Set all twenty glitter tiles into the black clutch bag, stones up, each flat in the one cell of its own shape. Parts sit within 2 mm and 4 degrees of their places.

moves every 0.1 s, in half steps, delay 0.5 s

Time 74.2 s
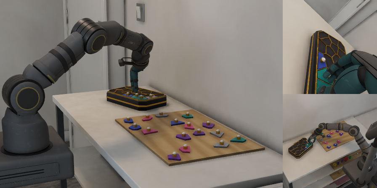C514 R494604686501600500473500596018t512524605i518554606m504555606e463541597

R487540392498428501500
R490534418498446501500
R493528441498462501500
R496518467498478501500
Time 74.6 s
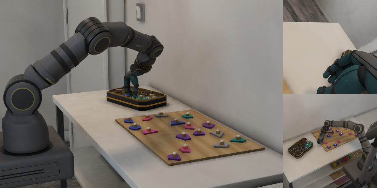C514 R491606663501600501429500570018t512524605i518554606m504555606e467540585

hold
R501502494498496501500
hold
hold
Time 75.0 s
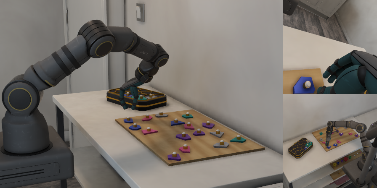C514 R489612648500600501409500542018t512524605i518554606m504555606e469542581

hold
hold
hold
R500500500
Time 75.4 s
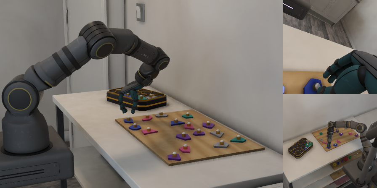C514 R489613646500600500407500537018t512524605i518554606m504555606e470542580

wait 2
R499512498
R497524500
R499532498
R499530498
R499522498
R499516498
hold
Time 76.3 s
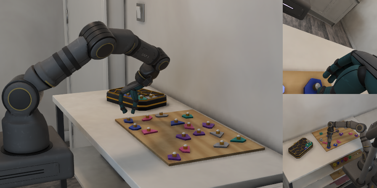C514 R489614647500600500407500537018t512524605i518554606m504555606e470543581

hold
Rt501500500
Rm500499499
Rt501500499
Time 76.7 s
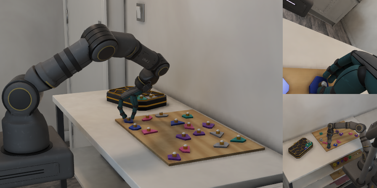C514 R489619647500600500407500537018t512524605i518554606m504555606e471544581

hold
Rt500506500i500494500m500495500
R502500499t500504500m500496500
Ri500493499m500496500
Rt500499500i500493499m500495500
Ri500494500
R500500500i500499500m500495500
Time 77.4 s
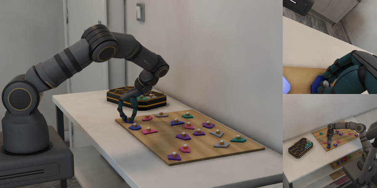C514 R488620646500600500407500537017t513525604i518554606m504554605e471544581

Rt500503499i500499499m500500499
Rt501509498i499497498m500500499
R500496500t501510497
R500486500t501508498
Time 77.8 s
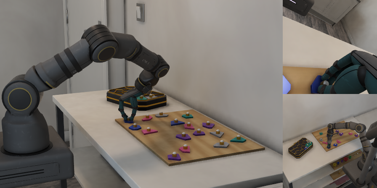C514 R489620646500600500407500537008t513526605i518546606m504548605e471545581

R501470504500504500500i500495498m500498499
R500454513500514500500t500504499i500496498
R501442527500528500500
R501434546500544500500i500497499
